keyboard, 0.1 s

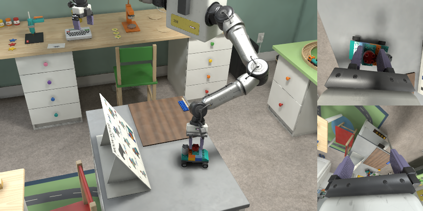R -396 768 1778, 3 99 -11, 52 8 85, 94. L 187 1102 1184, -3 89 -46, -100 0 6, 38. Base. Camera 1206, 1 59 81, 100 -1 0

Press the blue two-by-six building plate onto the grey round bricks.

L> r8 w3
